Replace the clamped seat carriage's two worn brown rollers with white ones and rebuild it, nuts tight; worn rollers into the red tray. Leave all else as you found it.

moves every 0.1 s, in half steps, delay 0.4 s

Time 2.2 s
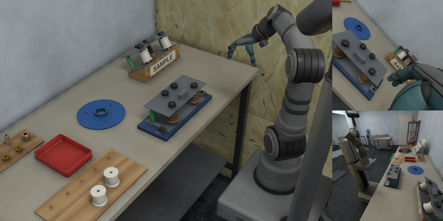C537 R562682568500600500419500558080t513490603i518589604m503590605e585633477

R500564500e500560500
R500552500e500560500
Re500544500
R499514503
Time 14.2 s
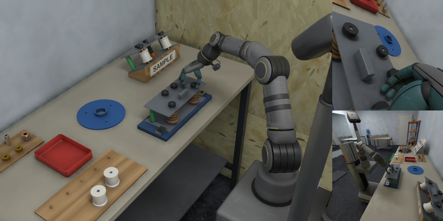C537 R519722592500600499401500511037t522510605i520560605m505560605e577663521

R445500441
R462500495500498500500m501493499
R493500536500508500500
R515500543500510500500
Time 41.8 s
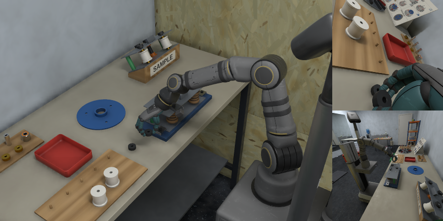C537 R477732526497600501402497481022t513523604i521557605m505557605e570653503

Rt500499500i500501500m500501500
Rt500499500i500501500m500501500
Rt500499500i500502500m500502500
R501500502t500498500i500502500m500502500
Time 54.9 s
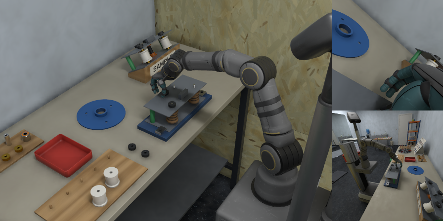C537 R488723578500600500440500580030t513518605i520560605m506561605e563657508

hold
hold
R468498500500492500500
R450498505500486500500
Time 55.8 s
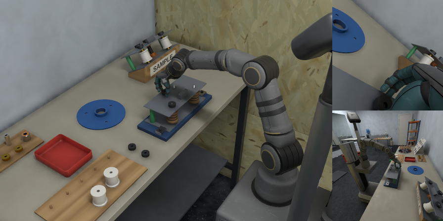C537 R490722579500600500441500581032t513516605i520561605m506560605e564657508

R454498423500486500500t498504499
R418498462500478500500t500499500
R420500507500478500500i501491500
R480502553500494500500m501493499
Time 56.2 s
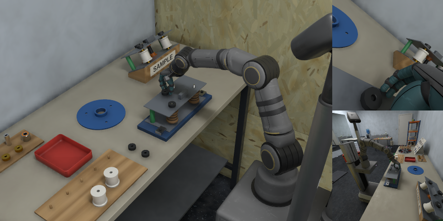C537 R495722583500600499446500584035t516513605i520561605m506560605e566656507

R548500576500512500500i500498500
R583500540500522500500m500499500
R584500491500522500500
R522500448500504500500t491509500i500501500
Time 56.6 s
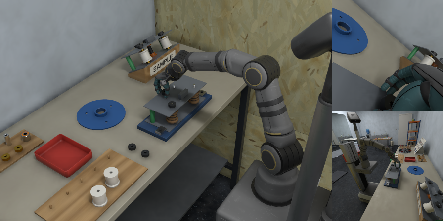C537 R489722576500600500441500581031t512519604i520562605m505563606e564656506

R453500425500486500500t497504500e501488477
R418500462500478500500t499501500
R417500507500478500500i501491499
R479502551499494498500
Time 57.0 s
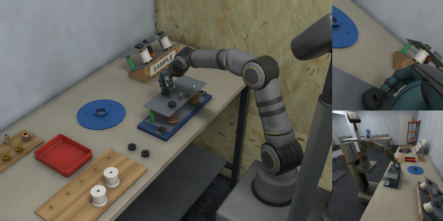C537 R497722582500600500447500585033t515515605i520560605m506560605e566656507

R547500575500512500500i500498500
R583500540500522500500
R585500492500522500500i500501500
R522500448500504500500t491509499
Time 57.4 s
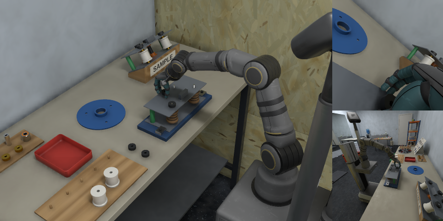C537 R489722576500600500441500581031t512518605i520562605m505563606e564656507

R454500427500486500500
R418498462500478500500t500501500
R418500508500478500500i501491500
R479502551500494500500
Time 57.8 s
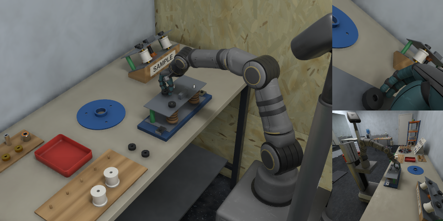C537 R497722582500600500447500585033t515515605i520560605m506560606e566656507

R547500575500512500500i500498500
R583500540500522500500
R584500491500520500500
R522500448500504500500t491509499i500501500
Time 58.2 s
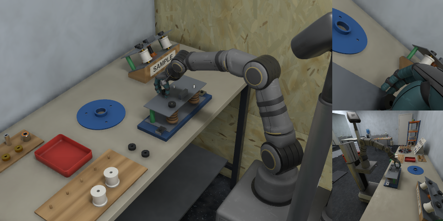C537 R489722576500600500441500581031t512518604i520562605m505563606e564656506

R453498425500486500500t497504499
R417498460500478500500t499501500
R420500504499478498500i500491499
R479502526499492498500m500493498
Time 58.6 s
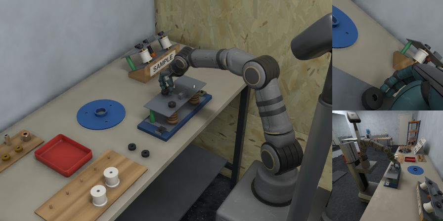C537 R497722582500600500447500585033t515515605i520560605m506560606e566656507

R538500530500506500500t500503500i500497500m500496499e518500509
R549498515501512502500t500505500i500495500m500494500
R531496506t500501500m500495500
R507496503500504500500i500495500m500495500
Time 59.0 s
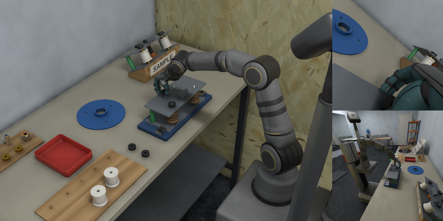C537 R489722576500600500441500581031t512518605i520562605m505562606e564656506

R498496501499496498500t500505499i500497499m500498499
R499494498497470499500t501516496i499494498m500495498
R500492500500442500500t502525492i498490497m499491496
R501484502501434502500t503525491i498488496m499489495
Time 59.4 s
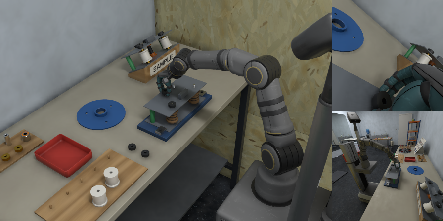C537 R493722579500600500443500582026t513520605i520558606m506558606e566656507

R499478503501440502500i498487496m499488495
R499472503t502523492
R500474500498478501500
R500480500
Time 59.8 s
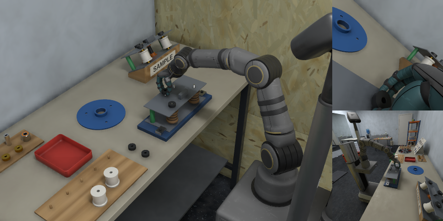C537 R493721579501600499435501576023t513522604i520557605m505557605e568657509

hold
R500494500500500500500
hold
hold
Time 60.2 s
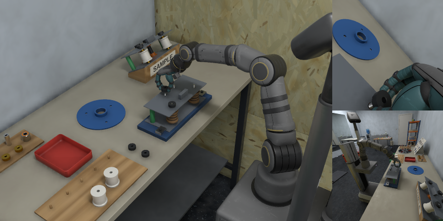C537 R493718579500600500418500557022t513522604i520557605m504557605e572658513

hold
R492488479500502500500
R483476454500506500500
R467476414500512500500
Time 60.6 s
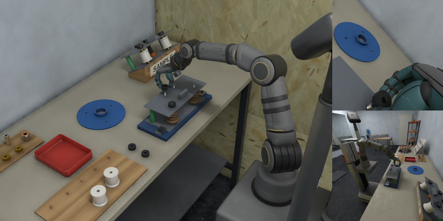C537 R493716579500600500417500555022t513522604i519557605m504557605e572658513

R455488383500518500500
R449508363500524500500
R446528355500526500500
R448550358500528500500
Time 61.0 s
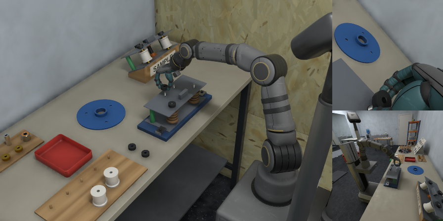C537 R493716578500600500417500556022t513522604i519557605m504557605e572657511

R450572364500528500500
R457596382498528501500
R462616400498526501500
R473624426498524501500
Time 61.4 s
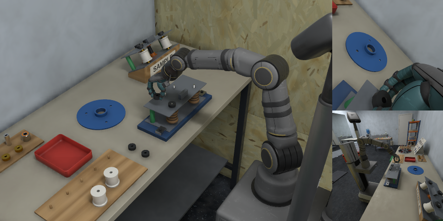C537 R485715558500600500424500565022t513522604i519557605m504557605e569652499

R481622452500518500500
R492600474500512500500t500523492
R498574490t500518495i499490498m500491497e466518514
R501544497t500506499i500497499m500497499
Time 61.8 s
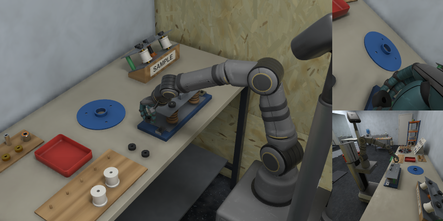C537 R478728539500600500434500575022t513522604i519557605m504557605e564652494

Rt501500500i500501500m500501500
Rt501499500i500502500
Rt501499500i500502500m500502500
Rt501498500i500502500m500502500
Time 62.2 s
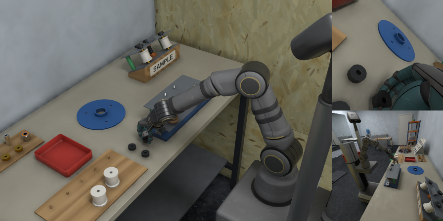C537 R475744533501600500440501580022t512522604i520557605m504557605e556655495

Rt500494500i500505500m500506500
Ri500505500
Rt500496500i500503500m501503500
Rt500499500
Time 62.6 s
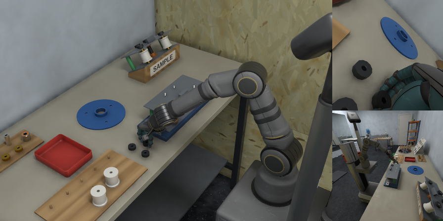C537 R475747533500600500441500580026t513520605i520559605m504559605e555656496

hold
hold
R500474500500502500500
R502446503500506500500t500499500i500501500m500501500
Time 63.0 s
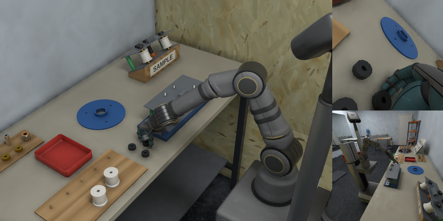C537 R475747533500600500441500580037t513515605i520564605m505564605e555656496

R508408512501514502500
R519384524500524500500
R533374538500536500500
R549376556500544500500
R563386570500548500500
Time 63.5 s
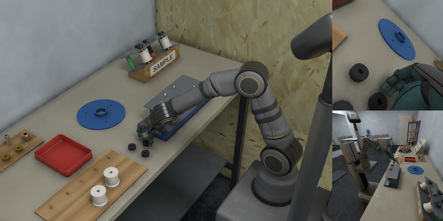C537 R475743533500600500442500581037t513515605i520564605m505564605e556655496

R574400585500550500500
R584422597500548500500
R588446602499546498500
R580484591499538498500
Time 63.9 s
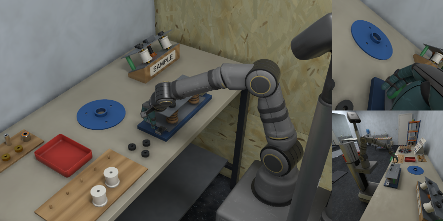C537 R480725539500600500458500591038t513514605i520565605m505565605e563651492

R563516570500530500500
R539526546500520500500
hold
hold
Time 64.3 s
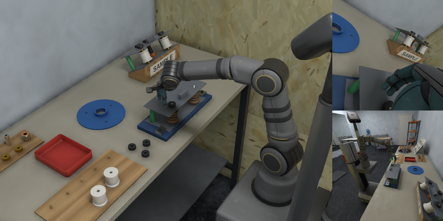C537 R493713553500600500481500598038t513514605i520565605m505565605e568650490

R502504503
hold
hold
R501514502500486500500
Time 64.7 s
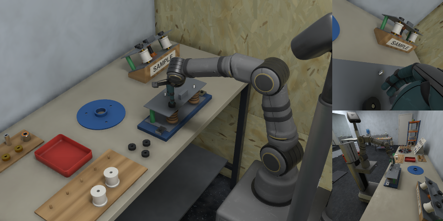C537 R499716560500600500492500600038t513514605i520565605m505565605e568650492

R503528501500476500500
R503540501500476500500
R503540501500484500500t500503500i500497500m500497500
R500530500500492500500t500505500i500495500m500495500
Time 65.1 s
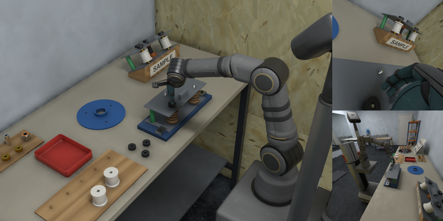C537 R499716560500600500493500600038t513514605i520565605m505565605e568650492

R500518500t500505500m500495500
Rt500505500i500495500m500495500
Rt500505500i500495500m500495500
Ri500495500m500495500
